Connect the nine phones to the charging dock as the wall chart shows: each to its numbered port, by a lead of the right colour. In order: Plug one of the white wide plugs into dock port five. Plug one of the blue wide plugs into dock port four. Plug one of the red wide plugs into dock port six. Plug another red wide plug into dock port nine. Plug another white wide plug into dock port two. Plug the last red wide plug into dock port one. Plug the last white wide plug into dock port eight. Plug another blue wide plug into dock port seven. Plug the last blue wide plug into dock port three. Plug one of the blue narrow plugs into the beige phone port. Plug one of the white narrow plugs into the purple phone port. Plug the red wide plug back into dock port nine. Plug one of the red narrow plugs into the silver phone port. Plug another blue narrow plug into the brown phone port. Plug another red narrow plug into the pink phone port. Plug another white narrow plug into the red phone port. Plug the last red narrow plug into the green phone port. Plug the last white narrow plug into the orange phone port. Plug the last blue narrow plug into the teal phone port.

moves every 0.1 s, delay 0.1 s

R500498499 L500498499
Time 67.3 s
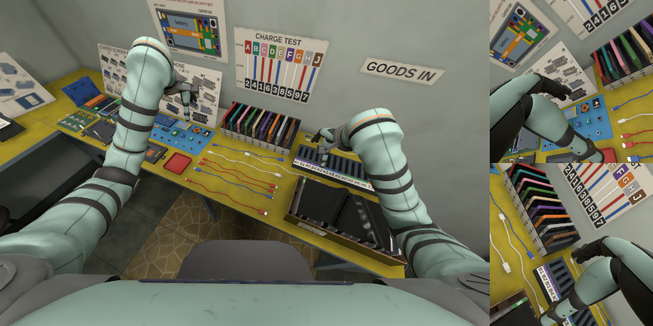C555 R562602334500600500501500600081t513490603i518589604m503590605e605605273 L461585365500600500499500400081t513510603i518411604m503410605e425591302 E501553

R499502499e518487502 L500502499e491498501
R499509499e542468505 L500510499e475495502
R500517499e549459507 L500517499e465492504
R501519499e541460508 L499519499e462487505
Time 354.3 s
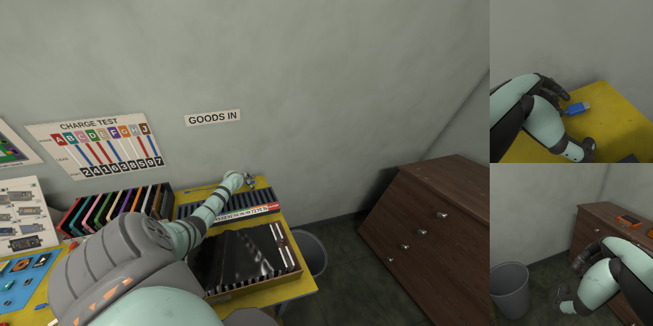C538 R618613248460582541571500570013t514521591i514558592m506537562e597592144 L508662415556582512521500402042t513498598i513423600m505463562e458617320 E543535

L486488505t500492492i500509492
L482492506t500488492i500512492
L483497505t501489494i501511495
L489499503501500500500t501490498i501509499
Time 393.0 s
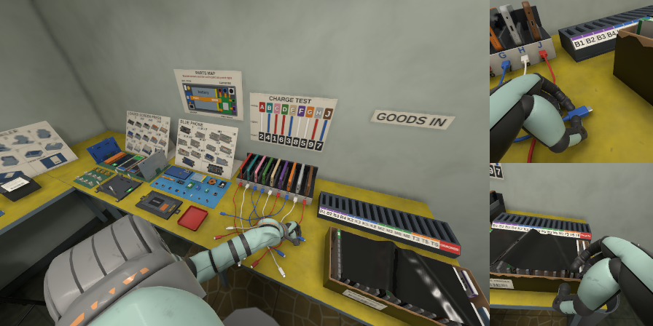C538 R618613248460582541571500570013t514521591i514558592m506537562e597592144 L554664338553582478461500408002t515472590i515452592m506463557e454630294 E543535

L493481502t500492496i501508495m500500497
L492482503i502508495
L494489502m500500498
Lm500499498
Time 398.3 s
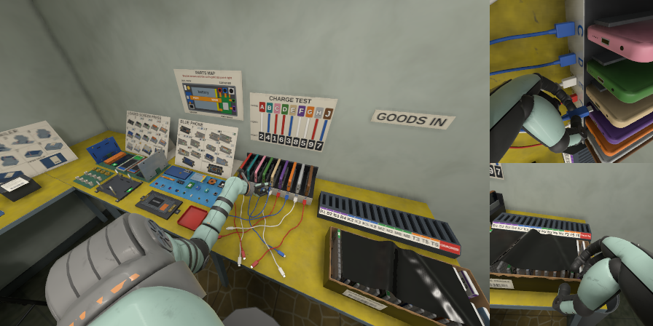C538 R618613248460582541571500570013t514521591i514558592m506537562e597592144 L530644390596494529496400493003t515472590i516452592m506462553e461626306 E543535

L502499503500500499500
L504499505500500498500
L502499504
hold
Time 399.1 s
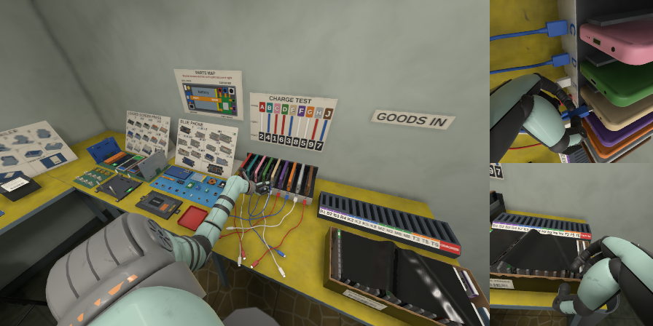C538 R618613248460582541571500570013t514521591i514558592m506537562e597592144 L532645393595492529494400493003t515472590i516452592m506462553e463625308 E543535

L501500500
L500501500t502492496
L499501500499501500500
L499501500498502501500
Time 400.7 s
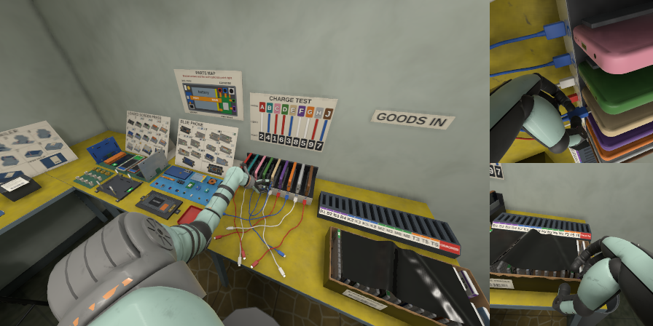C538 R618613248460582541571500570013t514521591i514558592m506537562e597592144 L532644393598502519500400508003t515473590i515452592m506462553e462620317 E543535

Lt505474482i506522481
L500499502497499502500t505473481i506524480
L501498503494498503500
L501498504493497503500
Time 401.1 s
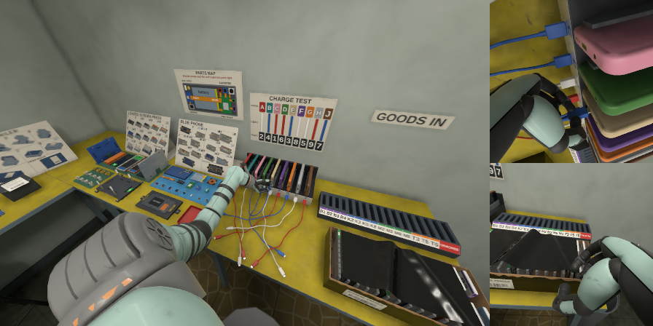C538 R618613248460582541571500570013t514521591i514558592m506537562e597592145 L532644394598504520502401511003t514472591i515452592m506462553e463620318 E543535

L501499505493497503500
L502499505495499502500
L502499506498500500500
hold
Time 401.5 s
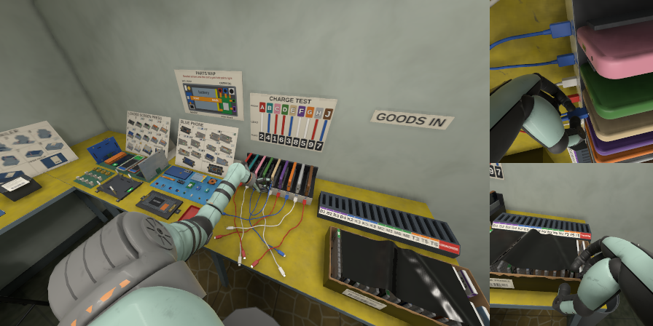C537 R618613248460582541571500570013t514521591i514558592m506537562e597592145 L532644395597509522505402518002t513472591i515452593m506462553e463617321 E543535

hold
hold
L500499502t504485492i503515491
L499499500t500501500i500501500
Li500499500
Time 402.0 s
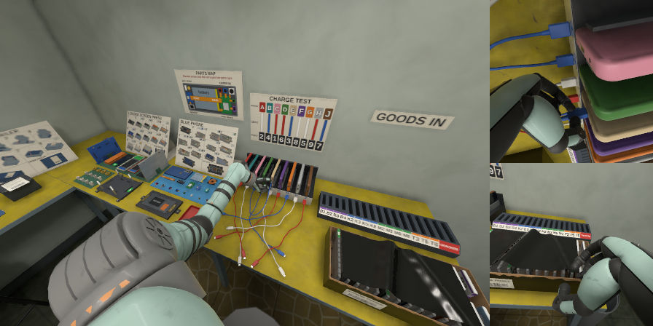C537 R618613248460582541571500570013t514521591i514558592m506537562e597592145 L532644395597509522505402518002t513472591i515452593m506462553e463618321 E543535

L498498499t500502500i500498500
L487495496t500502500i499497500
L476493493501501500500t500503500i499497500
L476489491503505503500t500507500i499491499m500501504
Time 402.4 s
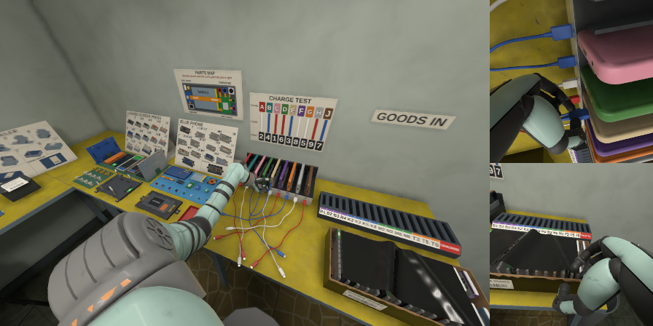C538 R618613248460582541571500570013t514521591i514558592m506537562e597592144 L529644394597509522505402519005t513474591i515449593m506462553e461618319 E543535

L482486491504510507500t500505500i499493499m500500505
L489485493505513509500t501503500m500500506
L493486494506515509500i500499499m500500505e495490512
L495485495507516509500m500500504
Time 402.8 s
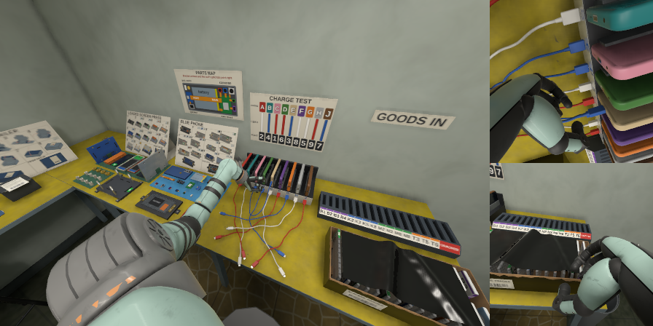C538 R618613248460582541571500570013t514521591i514558592m506537562e597592144 L522639390598517510515402512014t513479591i514442592m506463557e454617320 E543535

L497484494508516509500m500500503
L497484493508515508500m500500502
L497484493508515508500
L498484493509515507500
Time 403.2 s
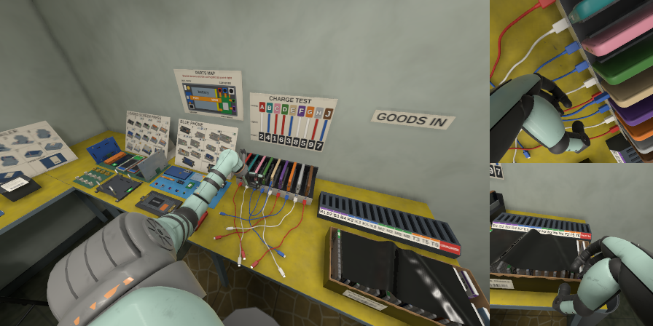C538 R618613248460582541571500570013t514521591i514558592m506537562e597592144 L520634387595530490530405495014t514479591i514442591m506463561e451612325 E543535

L499485493509515507500
L499486492509515506500
L499486491510515506500e499495505
L499487490511515505500
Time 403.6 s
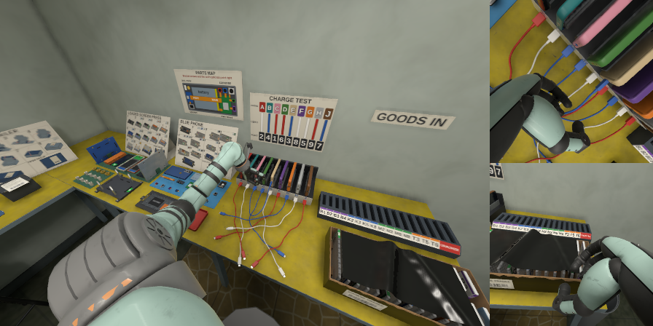C538 R618613248460582541571500570013t514521591i514558592m506537562e597592144 L520628383587542475536410474014t514479591i514442591m506463562e449608329 E543535

L499487489511515504500
L498488488510515504500
L498489487510516504500
L498490487511515503500
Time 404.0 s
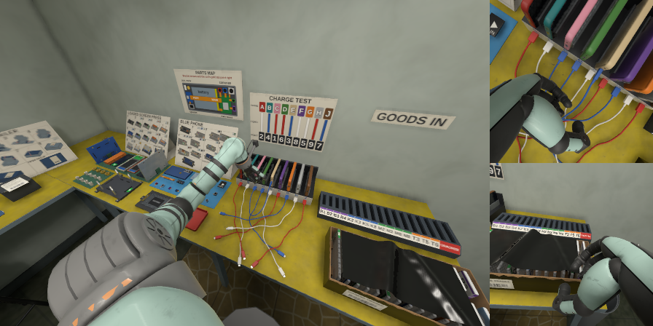C538 R618613248460582541571500570013t514521591i514558592m506537562e597592144 L519623378576554464534419452014t514479591i514442591m506463562e447606330 E543535

L498491487512515502500e497503496
L499491487511515502500e498504495
L499492486511515501500e497504495
L498493486511515500500e496505494
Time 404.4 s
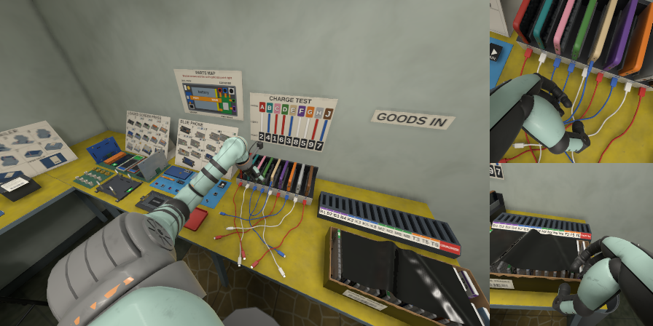C538 R618613248460582541571500570013t514521591i514558592m506537562e597592144 L518620373564564458524431432014t514479591i514442591m506463562e445607329 E543535

L498493485511515500500e496506493
L497494485512515500500e496507491
L498494485512515499500e496509490
L498495485511515498500e497510488
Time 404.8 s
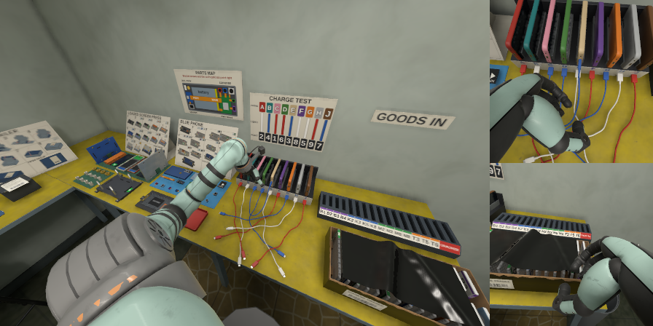C538 R618613248460582541571500570013t514521591i514558592m506537562e597592144 L517618366554572457507445417014t514479591i514442591m506463562e443610325 E543535

L498495485511515497500
L497495485511515497500
L497495484511515496500
L498495484510516495500
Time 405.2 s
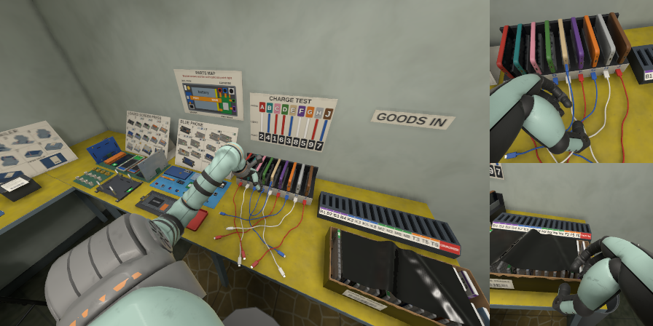C538 R618613248460582541571500570013t514521591i514558592m506537562e597592144 L516617360547578458485460409014t514479591i514442591m506463562e441614320 E543535

L497496485510515495500e500511484
L497496485510515495500e501512482
L497495484510515494500e500511482
L497495484509515494500e499510482
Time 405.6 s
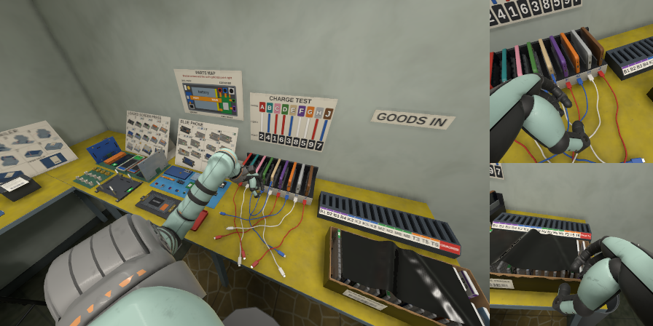C538 R618613248460582541571500570013t514521591i514558592m506537562e597592144 L515615353543581461459479411014t514479591i514442591m506463562e441620310 E543535

L497496485509515493500
L497496485509515492500
L497496486508514493500
L498497492504509496500
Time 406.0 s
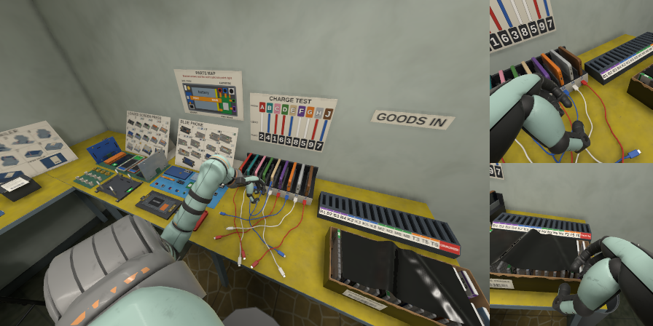C538 R618613248460582541571500570013t514521591i514558592m506537562e597592144 L514614347543582463441495420014t514479591i514442591m506463562e440623304 E543535

L499498497501503498500
hold
L499499500500500500500
B500501501
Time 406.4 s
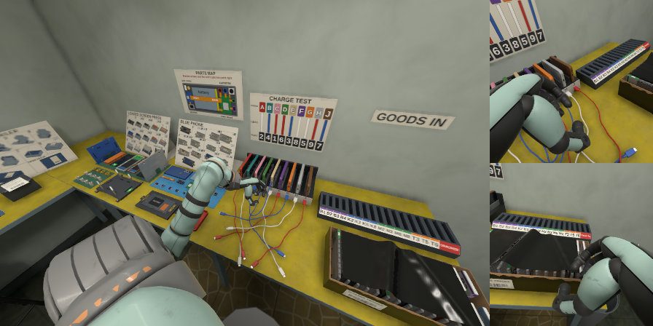C538 R618613248460582541571500570013t514521591i514558592m506537562e597592144 L514613345544582463435501424014t514479591i514442591m506463562e440624302 E543535

B502508509
B506521524
B509534541
B511545554
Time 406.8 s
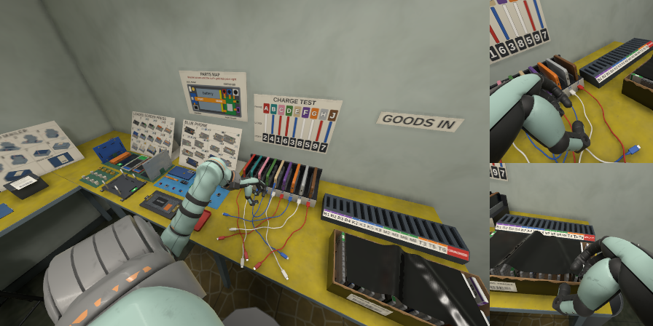C537 R617614249459582541571500570013t514521591i514558592m506537562e596592147 L513613346543582463434501424014t514479591i514442591m506463562e438624305 E543535

B512553562
B512556565
B512553562
B511546555
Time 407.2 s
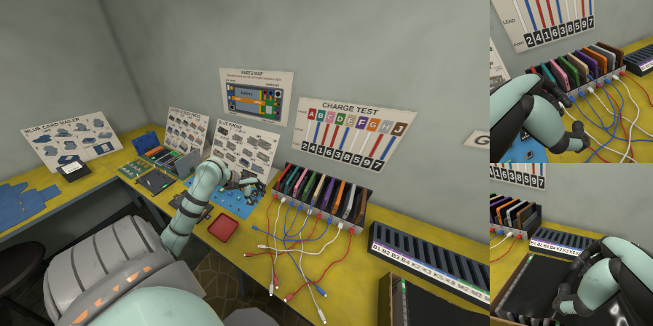C538 R617613248460582540571500570013t514521591i514558592m506537562e597592143 L513614345544582462435500424014t514479591i514442591m506463562e439624301 E543535

B509536543
B505523527
B502509511
hold
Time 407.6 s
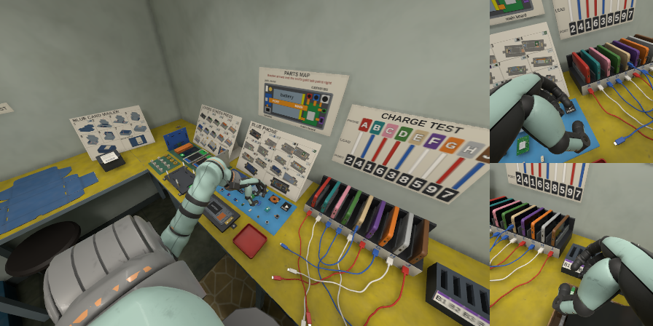C538 R618613247460582540571500570013t514521591i514558592m506537562e598592142 L514614344544582462434500424014t514479591i514442591m506463562e441624300 E543535

hold
hold
hold
hold
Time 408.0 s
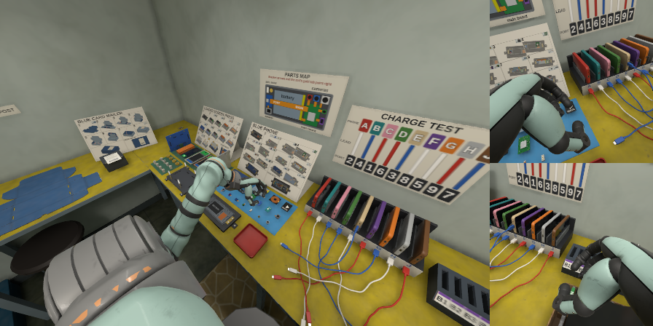C537 R618613248460582541571500570013t514521591i514558592m506537562e596592145 L514613345543582463434501424014t514479591i514442591m506463562e439624303 E543535

hold
hold
hold
hold
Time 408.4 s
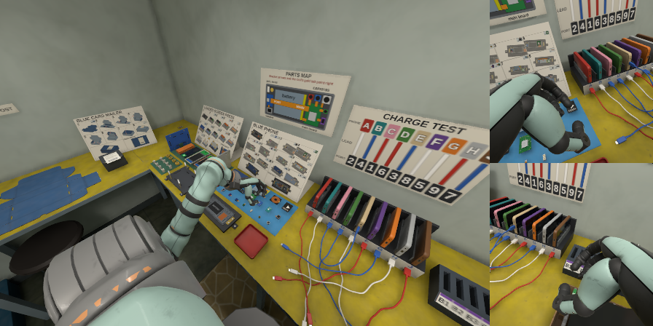C538 R618613248460582540571500570013t514521591i514558592m506537562e597592144 L514614345544582463434500424014t514479591i514442591m506463562e440624302 E543535

E497501
E480506
E450515
E416526
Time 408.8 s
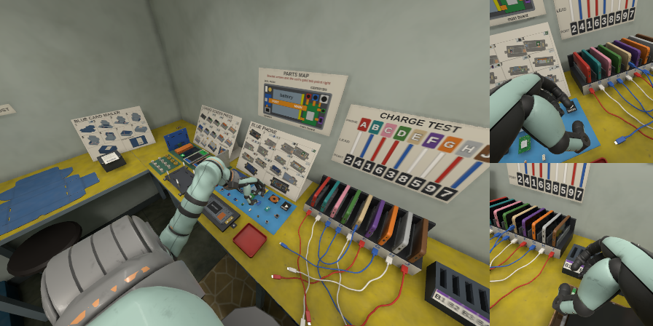C538 R617613250459582540570500572013t514521591i514558592m506537562e599592146 L511613345544582464436500423014t514479591i514442591m506463562e438624301 E542536

E390534
E379537
E386535
E409527
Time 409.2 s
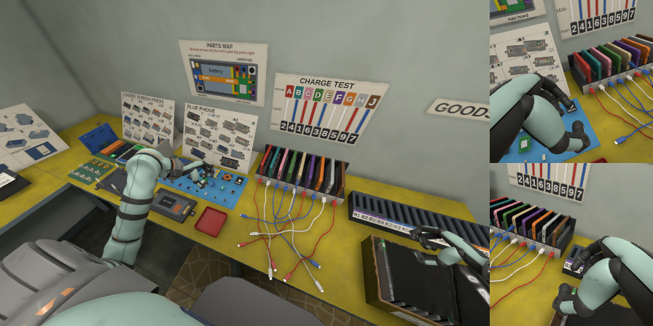C546 R600610296446582520535500594013t514521591i514558592m506537562e625589193 L465611340555582485472500404014t514479591i514442591m506463562e416621270 E518543

E444517
hold
hold
hold
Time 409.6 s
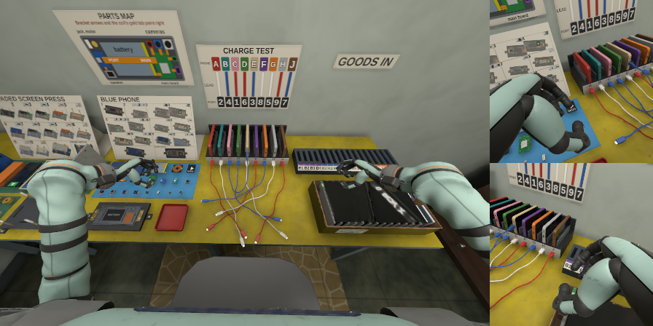C552 R576609323443582502504500600013t514521591i514558592m506537562e631587233 L434609324557582502503500400014t514479591i514442591m506463562e409619242 E500549

hold
hold
hold
R487502499500498500500t500501500
R474506498500496500500t500504499i501496499
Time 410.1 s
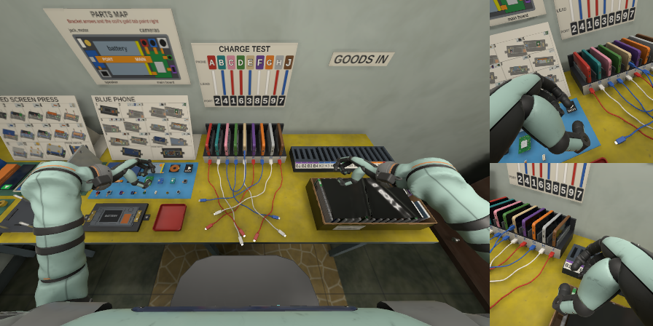C552 R574609324443582502503500600013t514521591i514558592m506537562e631587234 L433609323557582503504500400014t514479591i514442591m506463562e409619241 E500549

R463509498500495500500t500502500i500498500
R454511498500494500500t500505498i501495498m500500499e484523522
R450512498500494500500t500499500i500500501m499500500e479527524
R449513498500493500500t500499500i500501500e476527525
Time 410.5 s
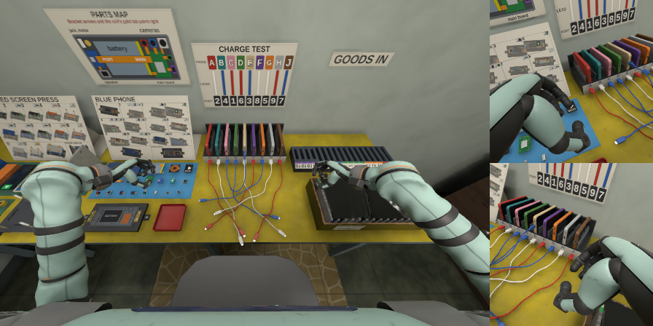C552 R557614323443582497495500600008t514525590i515554591m506537562e627594242 L433609323557582503504500400014t514479591i514442591m506463562e409620241 E500549

R449513498500493500500m500500501
R449512498500493500500
R449512497500493501500
R449513497500493501500
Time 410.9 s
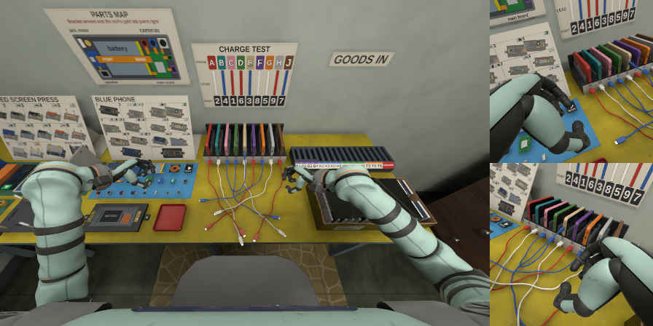C552 R532621322444582490483500599011t514523590i515556591m505537563e612608255 L433609323557582503504500400014t514479591i514442591m506463562e409619241 E500549

R450514497500493500500e463522518
R451515498501493500500
R452519498501493500500
R454523498500493500500
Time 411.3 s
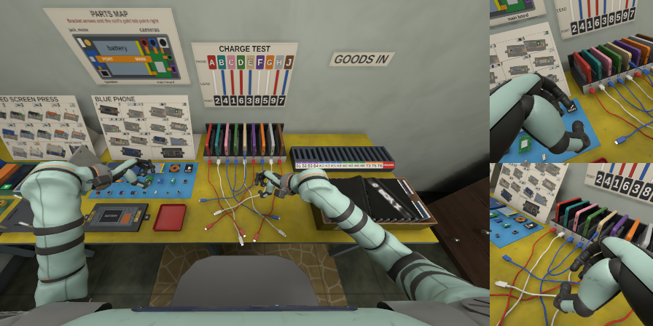C552 R510629322445582484472500596011t514523590i515556591m505537563e596616263 L433609323557582503504500400014t514479591i514442591m506463562e409619241 E500549

R460530498500493501500
R466535498500493501500
R472536497500494500500
R478534497500495500500
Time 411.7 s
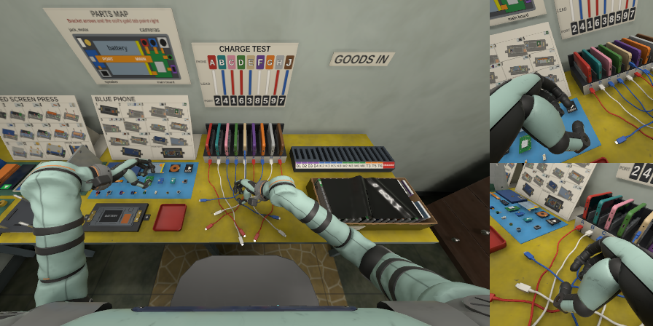C552 R493644321447582478462500593011t514523590i515556591m505537563e585620265 L433609323557582503504500400014t514479591i514442591m506463562e409619241 E500549

R483528496501496500500
R488520495501498500500
R494511496500499500500
hold
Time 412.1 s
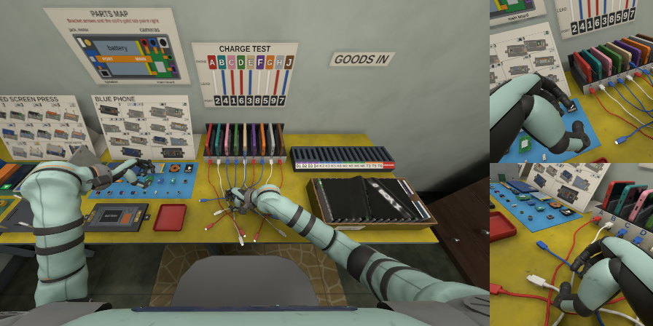C552 R488653319448582476458500591011t514523590i515556591m505537563e580621265 L433609323557582503504500400014t514479591i514442591m506463562e409619241 E500549

hold
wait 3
R502498500
hold
hold
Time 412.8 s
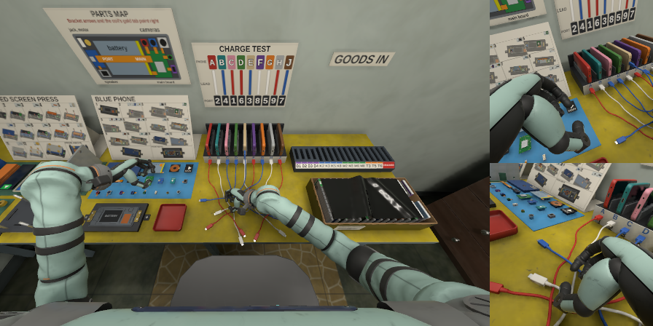C552 R488653319448582476458500591011t514523590i515556591m505537563e580621265 L433609323557582503504500400014t514479591i514442591m506463562e409619241 E500549

hold
R491504495500501501500t500501500
R482511491500503501500t501506498i501495498m500500499
R480514490500504500500t500502500i500498500m500499500
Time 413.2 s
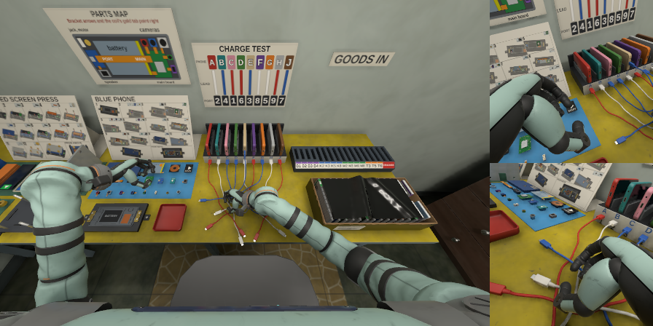C552 R485655318447582476459500591010t514523590i515556591m505537563e578622264 L433609323557582503504500400014t514479591i514442591m506463562e409619241 E500549

R482515490500503500500t500505499i500496499m500500499
R489513493t501511496i502490496m500500497
R496511497t500499500i500499500m499500500
R500506499t500504498i501495498m500500499
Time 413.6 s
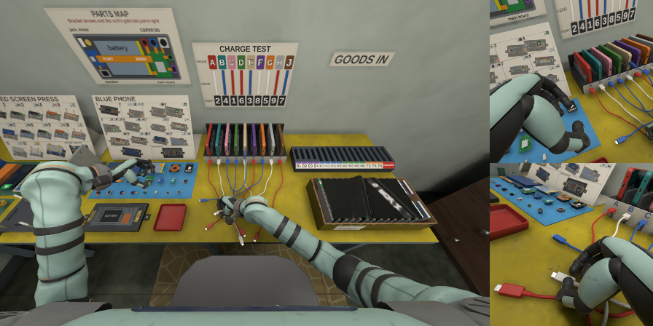C552 R478661315446582478462500593000t516532588i516549589m505537561e571624260 L433609323557582503504500400014t514479591i514442591m506463562e409619241 E500549

Rt498492503i498506503m500500502
Rt497491505i499504503
Rt496489506i499505503
Rt496489507i500502501
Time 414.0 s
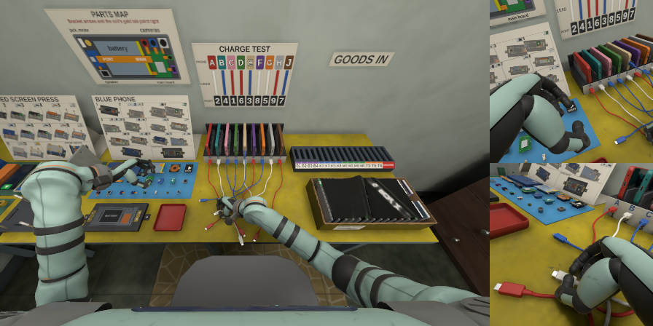C552 R478662315446582478462500593002t517530587i515553592m505537562e570624260 L433609323557582503504500400014t514479591i514442591m506463562e409619241 E500549

Rt495488506i500502500
R501501499t493483505i499506499
R501498499t492483504
R500495500t496492500
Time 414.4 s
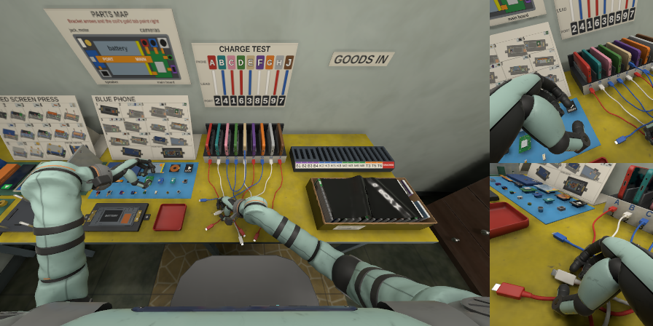C552 R478661315447582478462500593020t512515593i514558591m505537562e570624260 L433609323557582503504500400014t514479591i514442591m506463562e409619241 E500549

hold
Rt500501499
Rt501503499
Rt503505499
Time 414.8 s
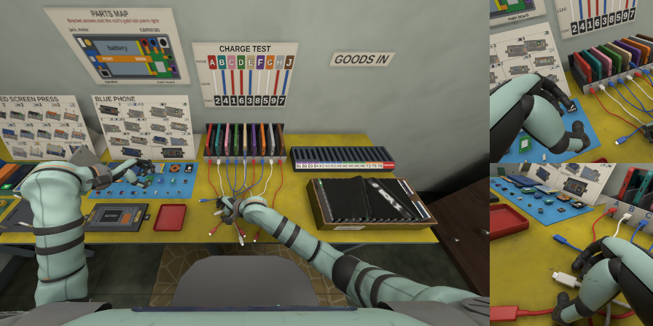C552 R478661315447582478462500593023t511513592i514560591m505537562e570624260 L433609323557582503504500400014t514479591i514442591m506463562e409619241 E500549

Rt503505499
Rt502504499
R501498499
hold
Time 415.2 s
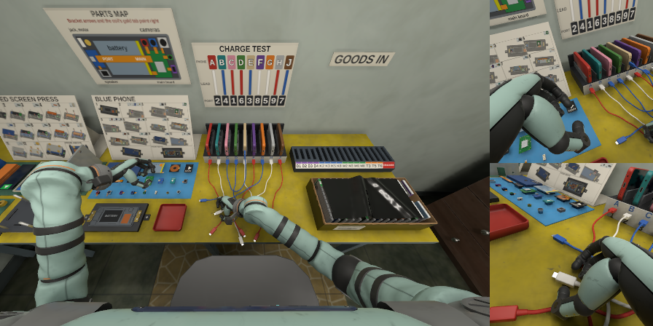C552 R478661315447582478462500593017t514518590i514560591m505537562e571624259 L433609323557582503504500400014t514479591i514442591m506463562e409619241 E500549

hold
R505491500501501500500t500503500i500496500
R510484502e511497504
R516484504t500503500e517495508
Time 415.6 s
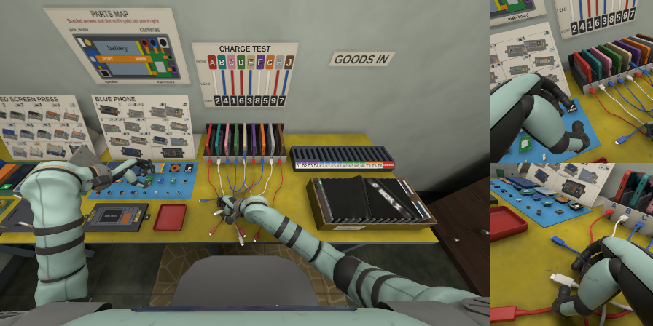C552 R480659315447582479463499593015t514520590i514558591m505537562e571624259 L433609323557582503504500400014t514479591i514442591m506463562e409619241 E500549

R520487506t500501499i500498499
R518490505t501508498i502492497m500500498
R513493504t500501500i500499500m500500501
R508495502t501505499i501495499m500500499
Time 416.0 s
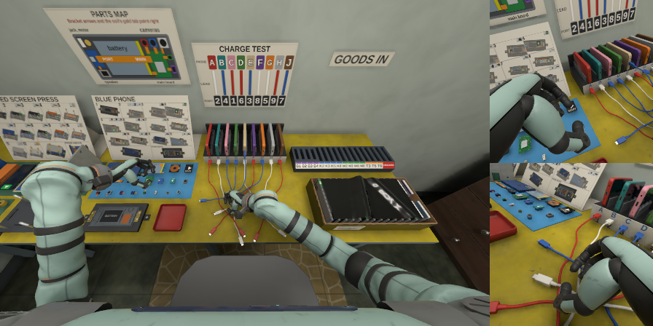C552 R487654318447582479463499593006t514525589i515552590m505537561e579622262 L433609323557582503504500400014t514479591i514442591m506463562e409619241 E500549

Rt500498501i499504502m500500501
hold
hold
R491500503501500500500t500494500i499506500
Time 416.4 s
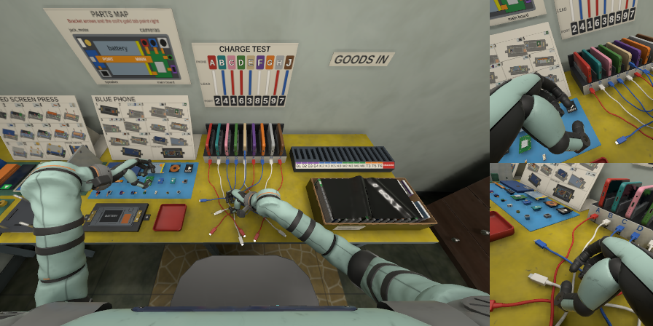C552 R488654318447582479463499593009t514524590i515555592m505537562e580622262 L433609323557582503504500400014t514479591i514442591m506463562e409619241 E500549

R481501508503501501500t499489502i499511500
R473502511504502502500t498485503i498515502
R470503511504502501500t499483508i499514507
R474504510504501501500i499511507
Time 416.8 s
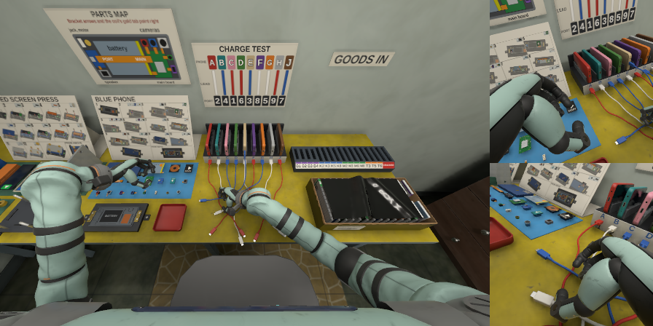C552 R479655323445582483465495593027t513512593i513567593m505537562e573623264 L433609323557582503504500400014t514479591i514442591m506463562e409619241 E500549

R480505508503501501500i500507505
R490507504502501501500t500497502
R497508500
R501504497
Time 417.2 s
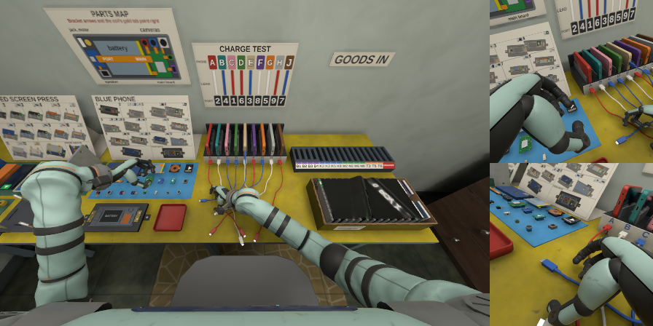C552 R471658326444582487466492594041t513502599i513577599m505537562e564622266 L433609323557582503504500400014t514479591i514442591m506463562e409619241 E500549

R502500495
R503499494
R503499494
R503499494
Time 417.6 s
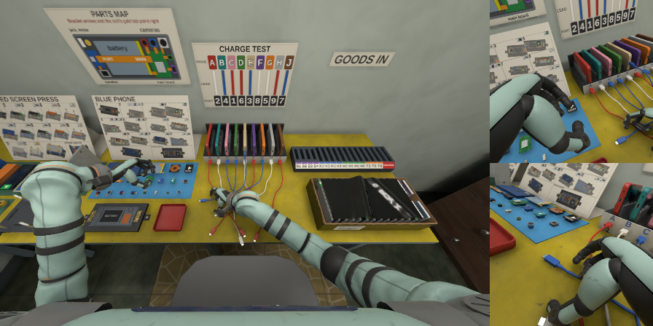C552 R472659324444582487466491594041t513503599i513577599m505537562e564623264 L433609323557582503504500400014t514479591i514442591m506463562e409619241 E500549

R502498495t499499499
R502495497
R501492498t499499500
R501494499
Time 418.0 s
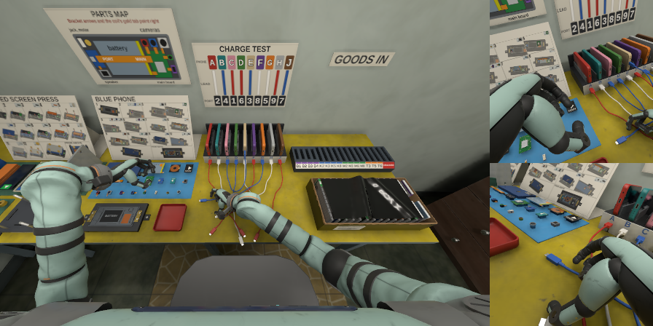C552 R472658323444582487466491594042t513502598i513577599m505537562e565623263 L433609323557582503504500400014t514479591i514442591m506463562e409619241 E500549

R501497499
hold
hold
R505492498499498500500t501502497i500497497
R510486497498496499500t501508492i500491492
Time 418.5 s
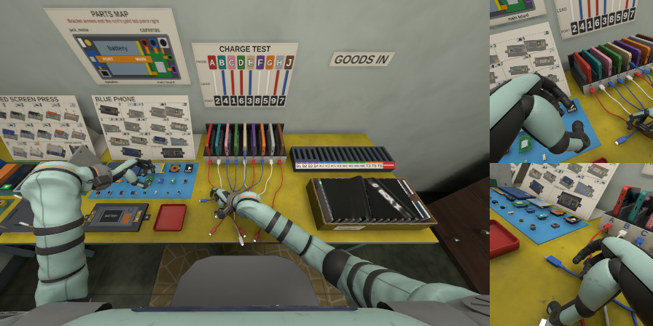C552 R473657322444582487465492593042t512502599i513577599m505537562e566623263 L433609323557582503504500400014t514479591i514442591m506463562e409619241 E500549

R518489495497494499500t501512492i501488492
R526495492496494499500t501511494i501489495
R527498491497494499500t501510498i501491499
R524499492497494499500t501511499i500495500
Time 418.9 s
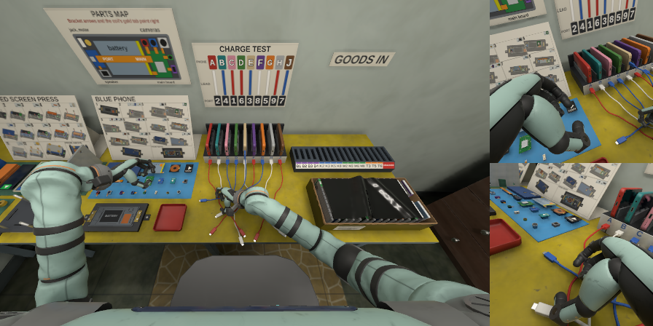C552 R480654320446582479459496591026t513512591i514565592m505537562e574622266 L433609323557582503504500400014t514479591i514442591m506463562e409619241 E500549

R518499494497495499500i501495500
R513498496498497499500t500502500i500499500
R508498498t499500499i501493498m500500499
Rt500496500i500498500m499500500
